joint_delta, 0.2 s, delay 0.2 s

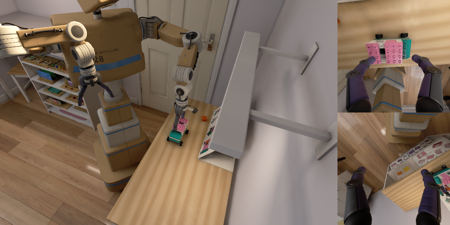R joints 115 15 -88 123 -84 24 110, 284 -122 1081, 0 0 -100, 0 100 0, 126, tips 0 -74 146, 0 74 147. L joints 96 23 -113 78 -71 8 -87, 451 250 915, 0 1 -100, 62 -79 -1, 85, tips 0 51 146, 0 -51 146. Torso joints 557. Base. Camera 1023 -150 1660, -62 36 -70, 46 89 5

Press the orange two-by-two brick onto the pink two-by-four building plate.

Ri500500500 L500500500500500500500540t500523500i500477500 B500500500
